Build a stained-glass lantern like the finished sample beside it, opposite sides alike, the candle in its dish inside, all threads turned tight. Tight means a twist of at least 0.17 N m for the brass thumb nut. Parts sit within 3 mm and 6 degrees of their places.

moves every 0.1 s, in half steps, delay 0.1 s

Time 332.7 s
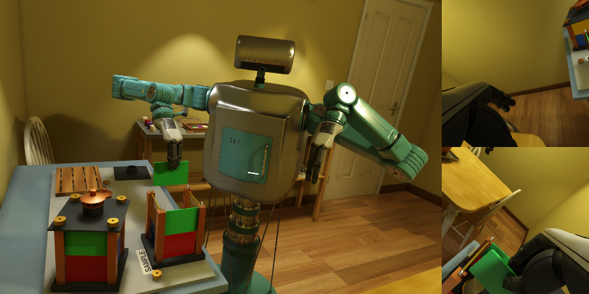C517 R474582470503600493543492410000t515539624i523553625m507551625e414542551 L572569452500600500542500591096t515512623i521394624m504394625e644561470

R498508501499484498500
R497510500500486500500
R497510500t499516494i499494498
R500512500500498500500
R501514502
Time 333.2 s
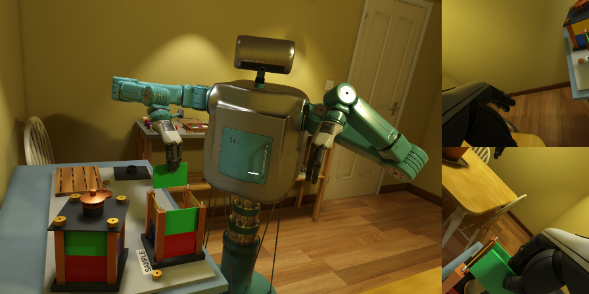C517 R473584470504600493550492414000t515539624i523553625m507551625e414543551 L572569452500600500542500591096t515512623i521394624m504394625e644561470

R501514502
R500512500
R497512500
R498512501
hold
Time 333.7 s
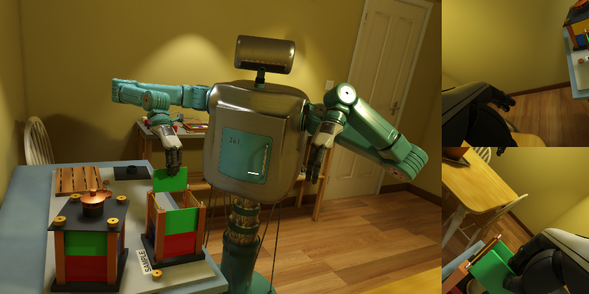C517 R473588471504600493551491414000t515539624i523553625m507551625e414545551 L572569452500600500542500591096t515512623i521394624m504394625e644561470

R500502500
hold
hold
R503520500500500503500
R506542501499500506500
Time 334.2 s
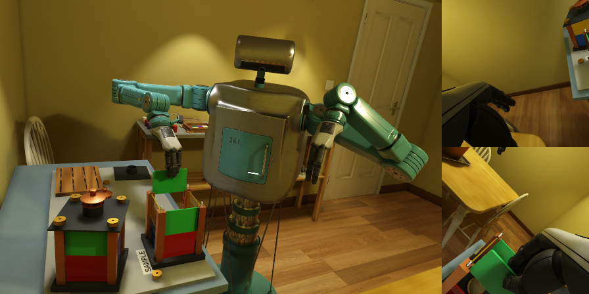C517 R473589471504600493550491414000t515539624i523553625m507551625e414545551 L572569452500600500542500591096t515512623i521394624m504394625e644561470

R506558501
R502560499
R500550500e500516500
R500534500
R500524500
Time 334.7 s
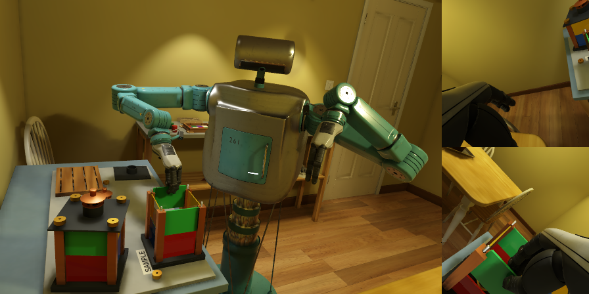C517 R474603471502600492551493414000t515539624i523553625m507551625e414551550 L572569452500600500542500591096t515512623i521394624m504394625e644561470

R500520500
R500510500
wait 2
Rt499508497i500497499m499495498
Rt501500500i500499500m500499500
R500500500t500499500i500501500m500501500
R500496500t500499500i500502500m500502500
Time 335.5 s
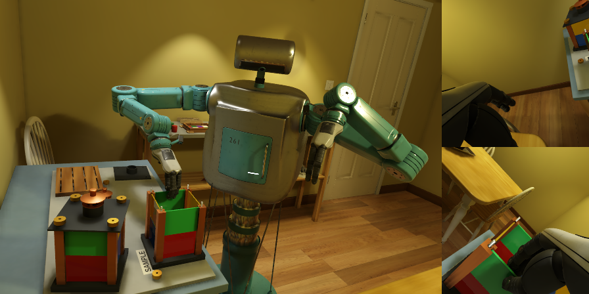C517 R474606471502600492551492414000t515537624i523553625m507552625e414552550 L572569452500600500542500591096t515512623i521394624m504394625e644561470

R500478500t499499500i500503500m500503500
R497458505500498500500t500498500i500503500m500503500
R482456535500494500500t500492500i500509500m500511500
R466466569500490500500t500486500i500514500m500516500
R453484593503488500500t500482500i500517500m499519500
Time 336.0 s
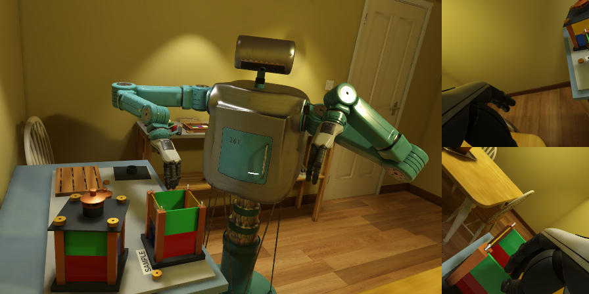C517 R471599476502600493553493416013t515532624i523560625m508560625e413549554 L573569452500600500542500591096t515512623i521394624m504394625e644561470

R449500604503486500500t500481500i500518500m499518500
R447512609503484500500t500481500i500518500m499518500
R445518610503484500500t500484500i500516500m500515500
R445522610503484500500t500491500m500510500
R448524610504484502500
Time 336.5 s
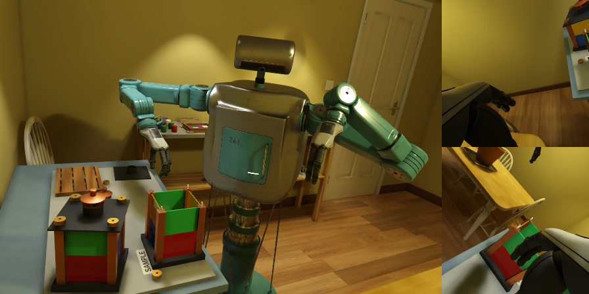C517 R457600504502600494564494423068t515505625i523588625m507588625e410549586 L572569452500600500542500591096t515512623i521394624m504394625e644561470

R447524609504484502500
R447524609504484502500
R447526609503484500500e550492599
R447528609503484500500e554498588
R446528607504484502500
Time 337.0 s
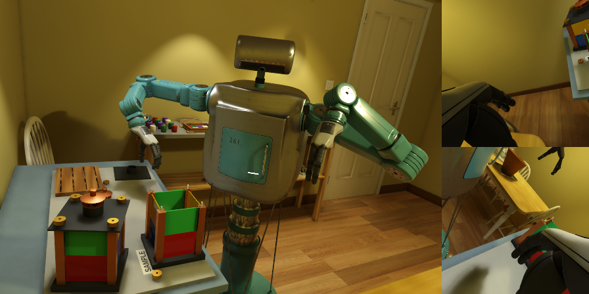C517 R443606532502600496574495433072t515503624i523590625m507590625e420546616 L572569452500600500542500591096t515512623i521394624m504394625e644561470

R445528610504484502500
R445530610504484502500
R447532609504486502500
R447534609504486502500
R447534609504484502500
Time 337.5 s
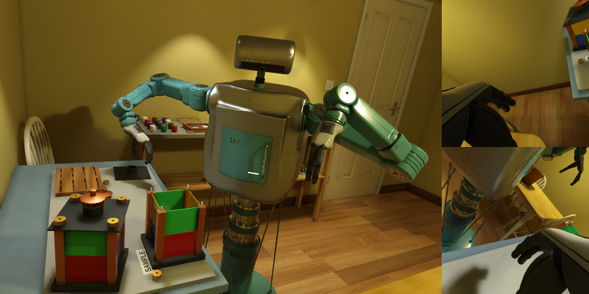C517 R428614561501600497583497444072t515503624i523590625m507590625e434545632 L572569452500600500542500591096t515512623i521394624m504394625e644561471

R446538607504484502500e522504518
R447542606504484502500
R452546596504486502500
R459548583504488502500
R473548556
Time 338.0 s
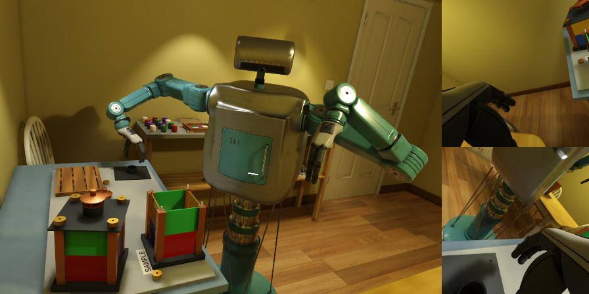C517 R415624587501600499590499456072t515503624i523590625m507590625e439545636 L572569452500600500542500591096t515512623i521394624m504394625e643561470

R486542527501496502500
R495526509501498502500
hold
hold
hold
R500520500t500503500i500496500m500497500
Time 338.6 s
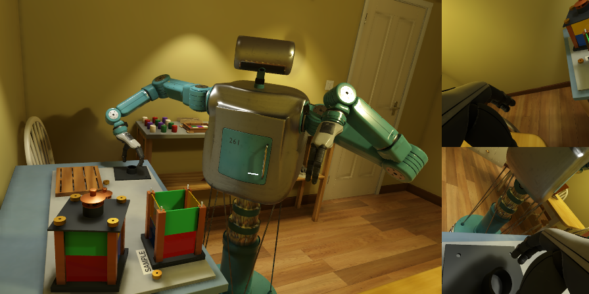C517 R412631593500600500591500458072t515503624i523590625m507590625e436547635 L572569452500600500542500591096t515512623i521394624m504394625e643561470

R500538500503502500500t500508500i500491500m500492500
R499540498t500512500i500487500m500488500
R499532498500500500500t500511500i500488500m500488500
R500518500t500510500i500488500m500488500
Rt500509500i500488500m500488500
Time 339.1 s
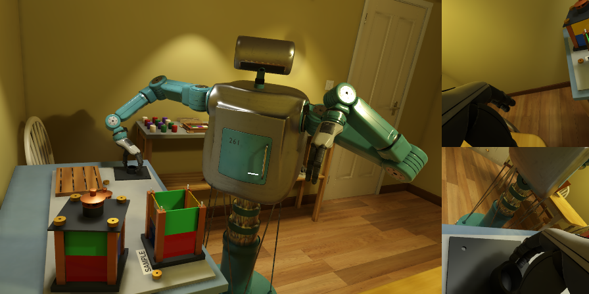C517 R412639593500600501591500457050t515514625i523578625m507579626e433549632 L572569452500600500542500591096t515512623i521394624m504394625e643561470

Rt500498500i501500500m500494500
Rt501511498i499496499m500496498
Rt502525494i499492497m499492496
Rt503534490i498486496m499488494
Rt503532491m499486495
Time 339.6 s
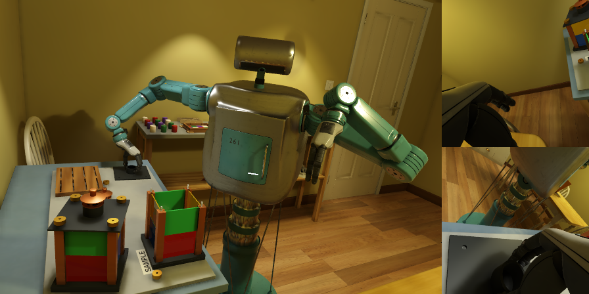C517 R412640593500600500591500458041t515517624i524573625m506573625e433549632 L572569452500600500542500591096t515512623i521394624m504394625e643561470

Rt503532491i498482496m500483495
hold
Rt502525494i499486497m500486496
R502488499t501523495i499488498m499488497
R503466495
R514448473
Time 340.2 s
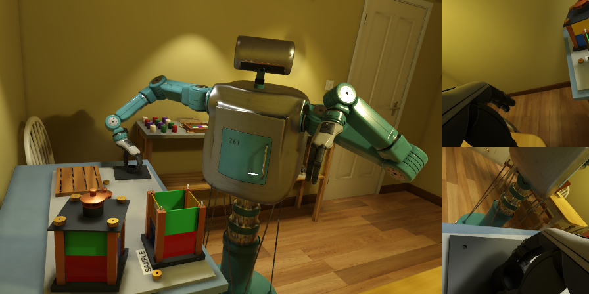C517 R412638593500600501591500458041t515518624i524573625m506573626e434549632 L572569452500600500542500591096t515512623i521394624m504394625e643561470

R528436440
R539434416500498500500t502527493i498486497m500486495e503492503
R546438405t502531492i498485497m500485495
R549444400t503534490i498483496m500484494
R551448396499498498500
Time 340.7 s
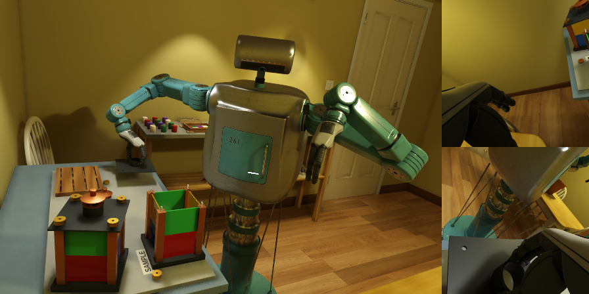C517 R422622574499600501591501458040t515518624i524572626m506573626e435546633 L572569452500600500542500591096t515512623i521394624m504394625e644561470

R552450393t503533490
R552452393499498498500
R551452396
R550452394
R552454393500498500500
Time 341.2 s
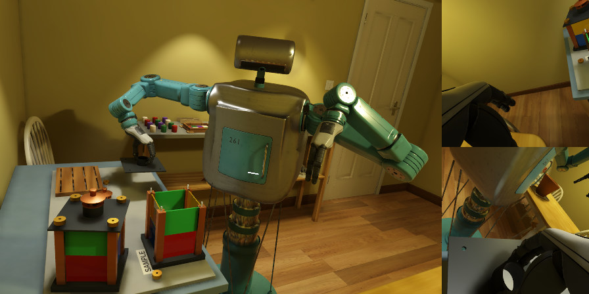C517 R436609546500600501592501460040t515518624i524572626m507573626e424546622 L572569452500600500542500591096t515512623i521394624m504394625e644561470

R552454393
R552456393
R552456393497500500500
R553456394499498498500e470490385
R552458393499498498500e482486375
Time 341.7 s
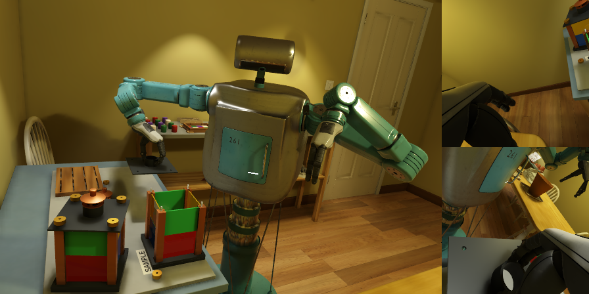C517 R450598517499600501592501462040t515518624i524572626m507573626e412547595 L572569452500600500542500591096t515512623i521394624m504394625e644561470

R550460391e492484380
R554462393e505484374
R553464391498498501500e515482376
R553466389e526482380
R555470390499498498500e537482384
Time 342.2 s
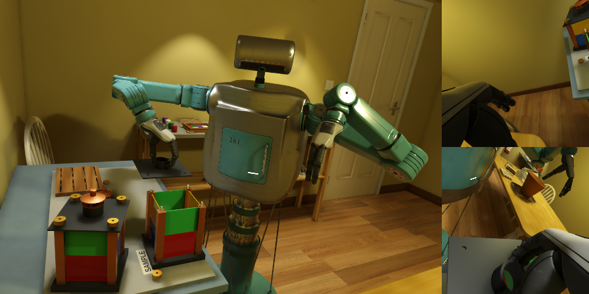C517 R465588488499600501593501463040t515518624i524572626m507573626e411543561 L572569452500600500542500591096t515512623i521394624m504394625e644561470

R555476390499498498500e546486389
R550492394e553496397
R546512402e554506411
R532528429e543512436
R515540464e521518469
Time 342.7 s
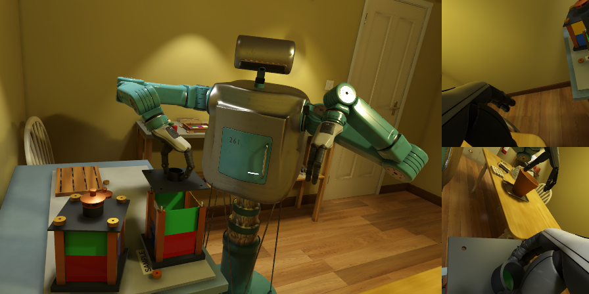C517 R479586460500600501593500464040t515518624i524572626m507573626e424541532 L572569452500600500542500591096t515512623i521394624m504394625e644561470

R501536492e503518495
R497518500e498510501
R498504501498498501500e500502500
hold
hold
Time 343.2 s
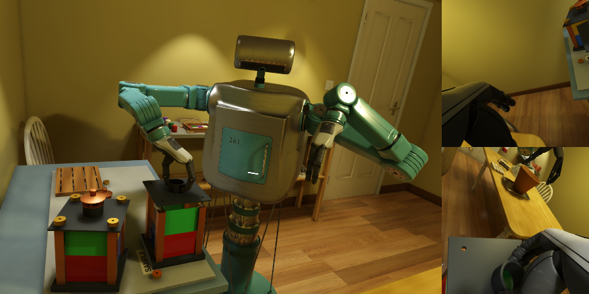C517 R480592458499600501594501465040t515518624i524572626m507573626e427544528 L572569452500600500542500591096t515512623i521394624m504394625e644561470

R500500500500502500500
R500504500500504500500
R500508500
R500508500
R500508500t504533490i498483495
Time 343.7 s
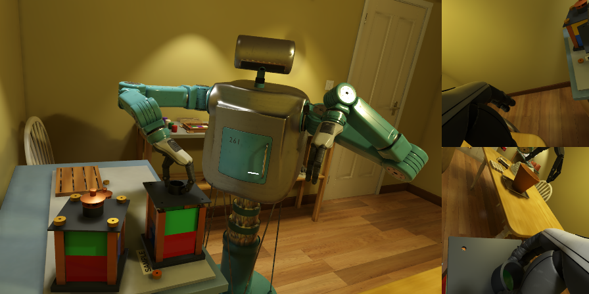C517 R480593458499600501593501463040t515518624i524572626m507573626e427544528 L572569452500600500542500591096t515512623i521394624m504394625e644561471

R501508502
R501508502
R500508500
R500508500500500497500
R500508500
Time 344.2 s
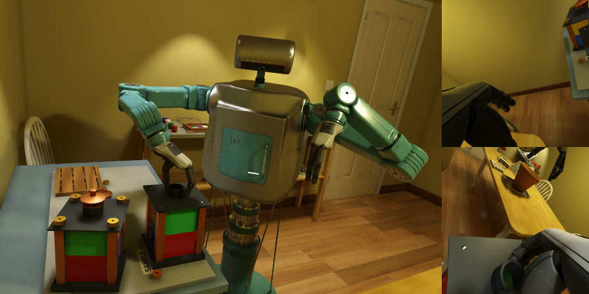C517 R480596458500600501593501463040t515518624i524572625m507573626e427546528 L572569452500600500542500591096t515512623i521394624m504394625e644561471

R499508498
R499508498
R500506500502500499500
hold
hold
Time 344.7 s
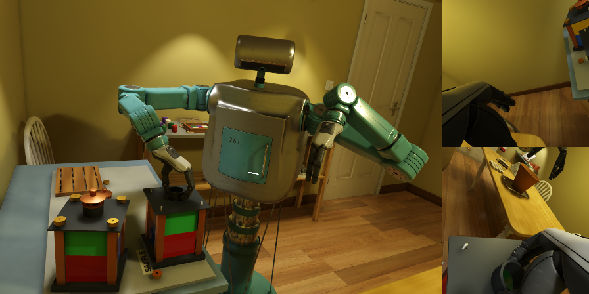C517 R480598458501600501593499463040t515518624i524572625m507573625e427548528 L572569452500600500542500591096t515512623i521394624m504394625e644561471

hold
Rt503525494i498487497m499488496
Rt501509499i499496499m500496499
Rt500499500i500501500m500501500
R500496500t500499500i500501500m500501500
R500476500t500499500i500502500m500502500
R494456505500502500500t500499500i500502500m500502500
R462458529500506500500t500496500i500505500m500505500e472474539
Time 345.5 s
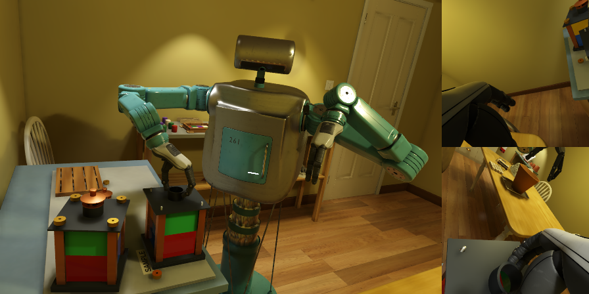C517 R480595458501600502593499463045t515515624i524575625m507575626e427547528 L572569452500600500542500591096t515512623i521394624m504394625e644561471

R427474553498510501500t500498500i500504500m500503500e452482571
R404500566498514501500t500499500i500502500e444498593
R398520571500514500500t500502500e449510599
R399532573500514500500e457516602
R399536573500514500500e468518599
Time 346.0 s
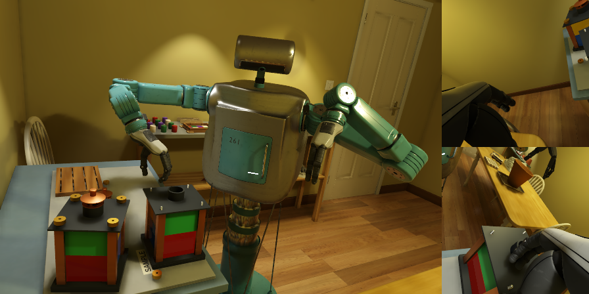C517 R458593473501600500588499453050t515514624i524579625m507579626e416544546 L572569452500600500542500591096t515512623i521394624m504394625e644561471

R399542573501514502500e477516594
R401546571501514502500e485516585
R405552568501514502500e491516577
R408560565500514500500e497516572
R413574561500512500500
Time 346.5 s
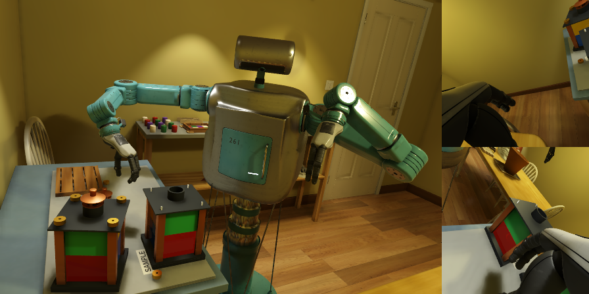C517 R432605491500600500581500442049t515514625i524579625m507579626e410549571 L572569452500600500542500591096t515512623i521394624m504394625e643561470

R422584554501510502500
R441594541501508502500
R459596529501506502500
R477580516
R492558506
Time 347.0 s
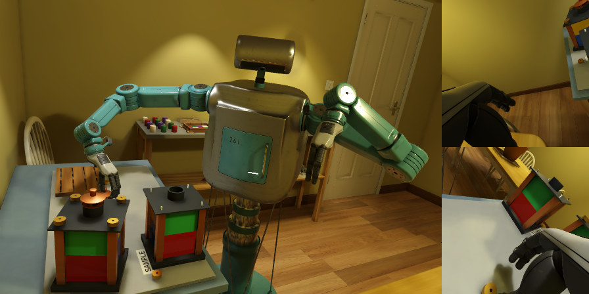C517 R415629503500600501577500436049t515514625i524579625m507579626e410555580 L572569452500600500542500591096t515512623i521394624m504394625e644561471

R500530500498500501500
R502510499
hold
hold
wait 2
R500498500
